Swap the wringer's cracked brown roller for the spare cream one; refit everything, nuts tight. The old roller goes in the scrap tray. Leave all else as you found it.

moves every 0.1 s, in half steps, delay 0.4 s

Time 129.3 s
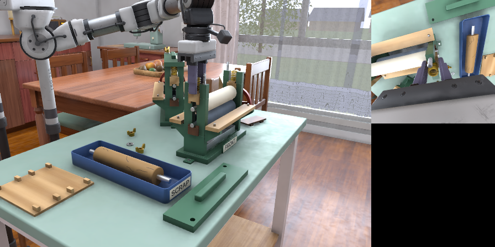C519 R505550449500600499446500416027e465502529

R500512500
R500510500
hold
hold
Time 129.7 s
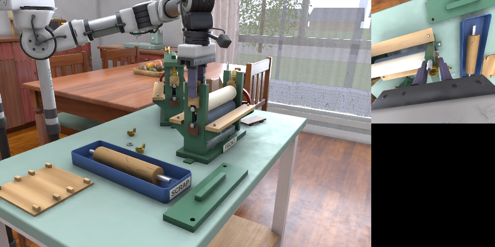C519 R505552449500600499446500416027e465503529

R500502500
hold
hold
hold
hold
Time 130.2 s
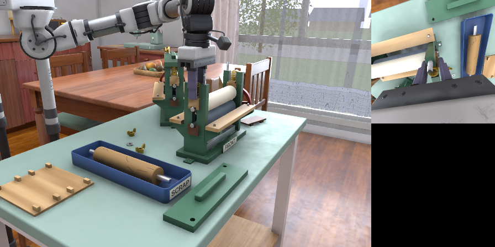C519 R505553449500600499446500416027e465503529

hold
R500502500500500500519
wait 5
R499492498
R499482498
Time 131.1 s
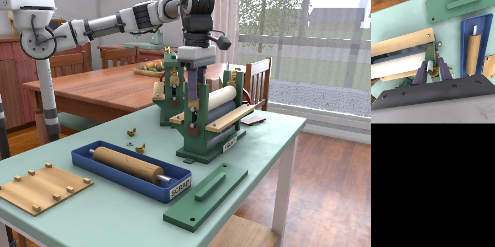C519 R505553449500600499446500416041e465503530

R500462500
R500442500
R500430497501506502500
R501428494501520502500e492464481
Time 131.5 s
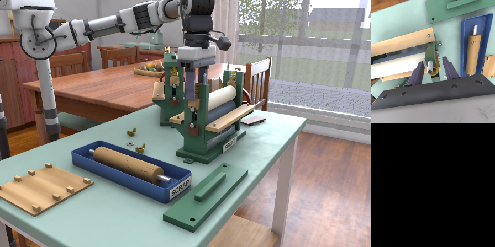C519 R505552449500600499446500416046e465502529

R501436484502532499500
R504448468502534499500
R507472448500536500500
R512506430500544500500
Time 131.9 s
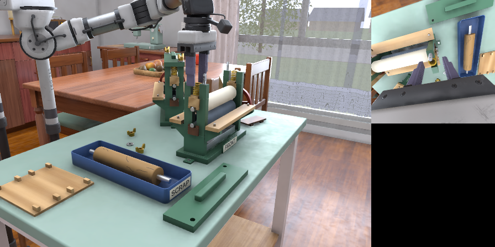C519 R505542449500600500445500417046e464498528

R514540419500550500500
R514566416500554500500e511538419
R514580419500556500500e506540425
R513586425499558498500e503544432
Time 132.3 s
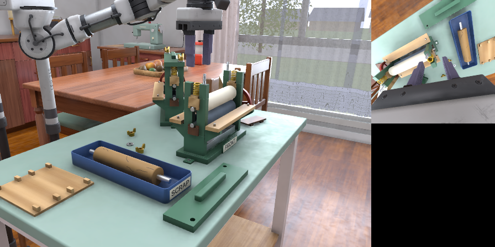C519 R506531441500600500424500436046e464495515

R511592429499558498500e499546437
R511596433499558498500
R512598440499558498500
R511602446499558498500
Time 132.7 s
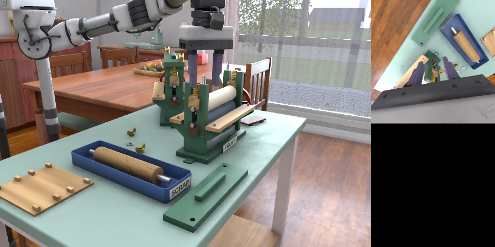C519 R509545423499600501404499471046e466503498

R508604453499556498500
R507602461499554498500e488548455
R505590472499548498500
R504572485500534500500
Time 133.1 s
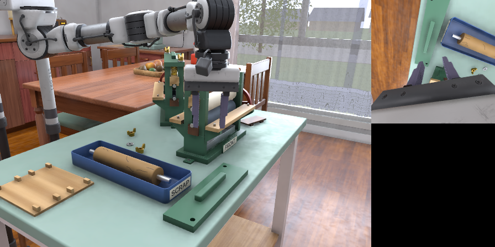C519 R511563411500600501400500508046e465512488

R501554494500518500500
R500536500
R501522502499502498500
hold
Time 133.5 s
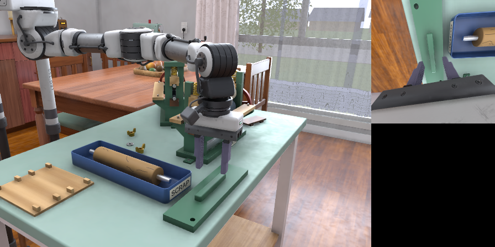C519 R513586403500600501412500548046e462525476

hold
hold
R500500500500500500460
R500500500500500500460
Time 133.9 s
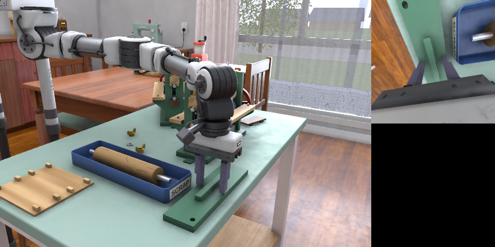C519 R513592402500600500415500553046e462527476

R500500500500500500460
hold
R500500500500500500460
R500500500500500500472
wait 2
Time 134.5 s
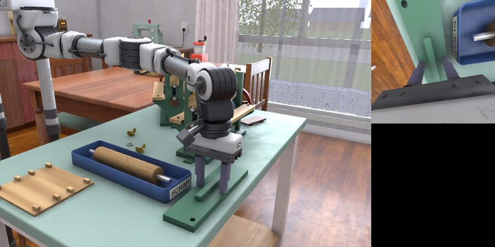C519 R513593402500600500415500553035e462528477

R500494500
R500482500
R502458503
R506430508
R513408518e504450512
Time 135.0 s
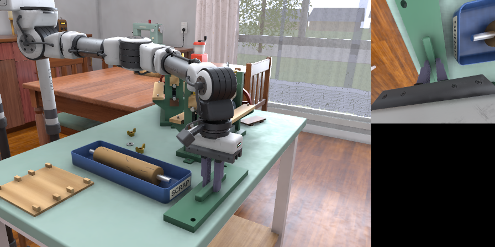C519 R513593402500600500415500553015e462528477

R520398528e503442515
R527398542
R530402552
R531408561
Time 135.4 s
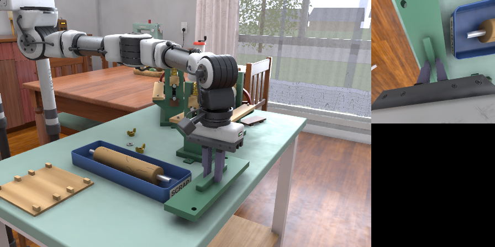C519 R514582404501600500415500553015e463521478

R530412567
R529416575e507456544
R525422580e505456553
R522426587e504460561
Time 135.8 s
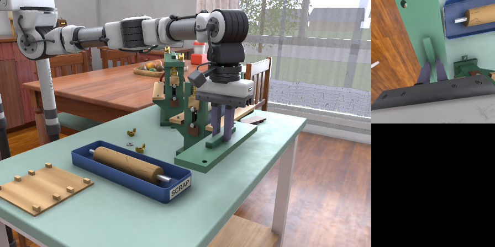C519 R520561413501600500415500553015e464511484

R516432592e504466568
R509438596e503468577
R503444601e498472584
R495452604e494476592
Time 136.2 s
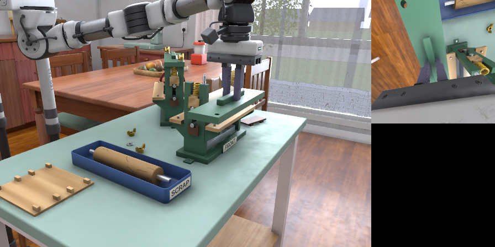C519 R525544429500600500415500553015e465502496

R486462605e488480601
R480476603e486488601
R474496592e485500596
R475514569e487508578
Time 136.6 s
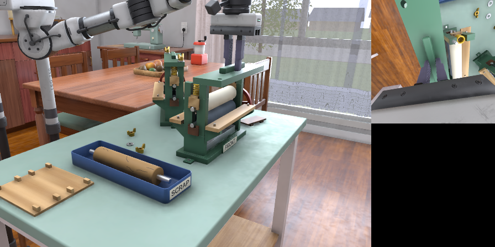C519 R527531450501600500415501553015e465496514

R483526539e494512546
R493524515e498512521
hold
hold
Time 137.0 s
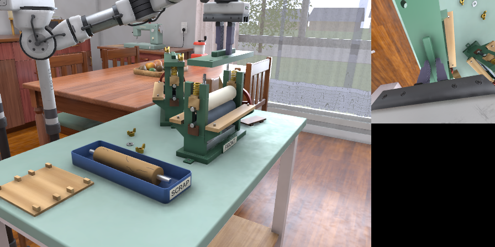C519 R522528470501600500415501553015e462495534

hold
hold
R500500500
hold
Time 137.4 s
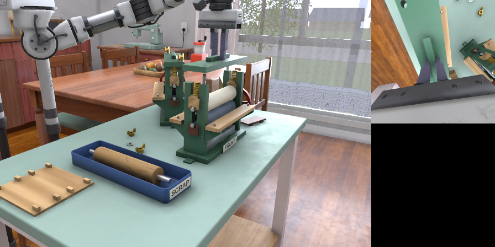C519 R521532474500600500415500553015e461497537

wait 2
R500500500
R501502502
R501506502
R501510502
R500510500
R500510500
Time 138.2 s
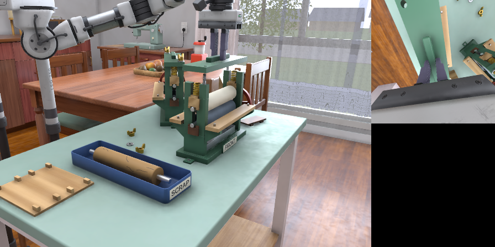C519 R521532474500600500415500553015e461497537

R500510500
R500510500
R500510500
R500510500
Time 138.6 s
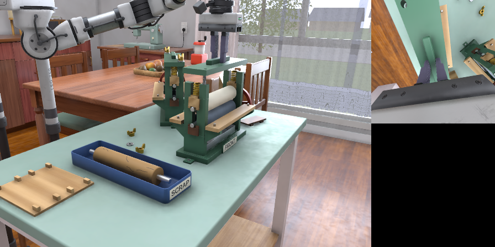C519 R521534474500600500415500553015e462498537

R499510498
R499510498
R500510500
R501510502
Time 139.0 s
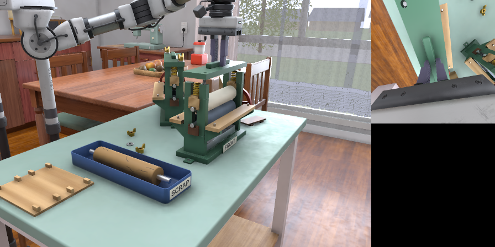C519 R521536474500600500415500553015e462499538

R500510500
R500508500
R500506500
hold
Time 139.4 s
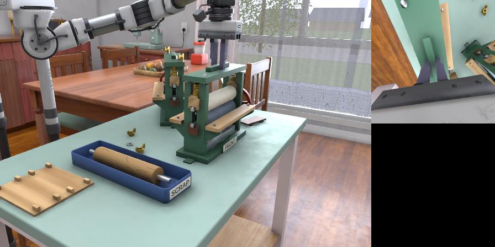C519 R521539474500600500415500553015e462501539

hold
hold
R500500500
hold
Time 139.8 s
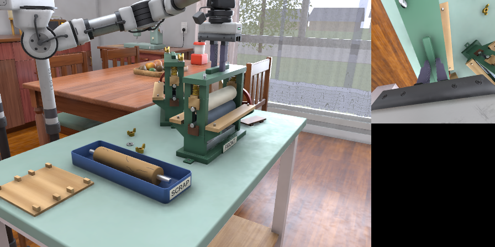C519 R521540474500600500415500553015e462501539

hold
hold
R500500500500500500520
hold
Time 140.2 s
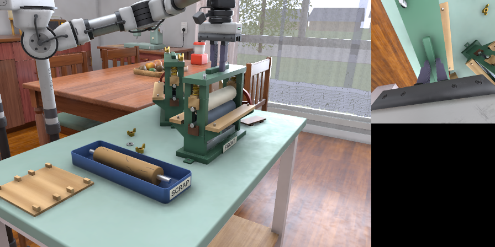C519 R521540474500600500415500553015e462501539

hold
hold
hold
hold
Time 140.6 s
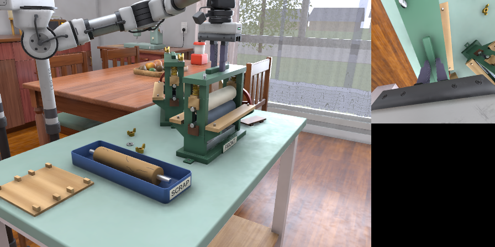C519 R521540474500600500415500553015e462501539

R500498500
R500488500
R497476500
R482468498
R460466499
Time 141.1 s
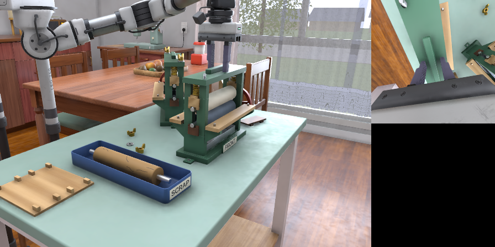C519 R521540474500600500415500553035e462501539

R427476498e484484533
R402492496e479488547
R385510493e477498553
R381526494e479506549
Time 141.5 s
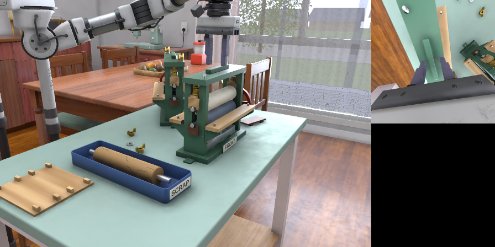C519 R517534473500600500415500553035e461499540

R383542494e482514544
R388556494e486520539
R393570495e490528531
R404582497e492532527
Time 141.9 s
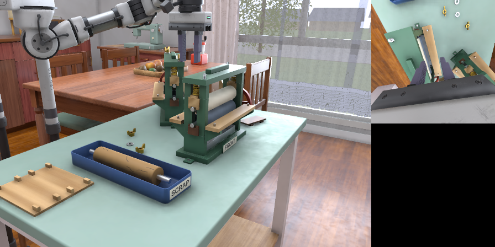C519 R494535472501600500415501553035e456498551

R416594496e498540518
R429602496e503544510
R442610497e505548507
R454616498e505550504
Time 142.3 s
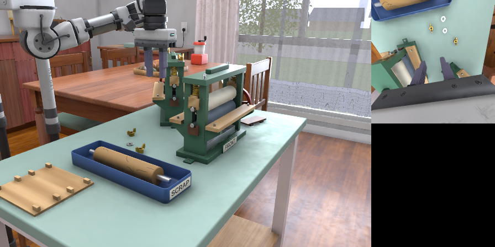C519 R472549471501600500415501553035e454503558

R467618499
R479612498
R489594498
R494572499
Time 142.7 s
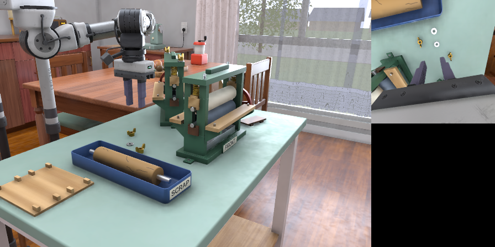C519 R459572470500600500415500553035e454513560

R498548501e505518497
R500528500
hold
hold
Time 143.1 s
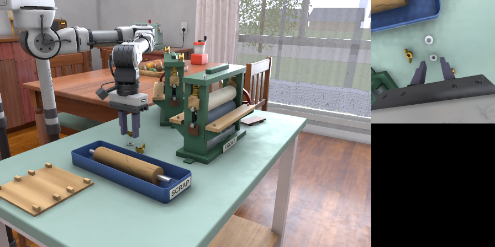C519 R456592470500600500415500553035e456524559

hold
R500500500
R500500500500500500465
hold
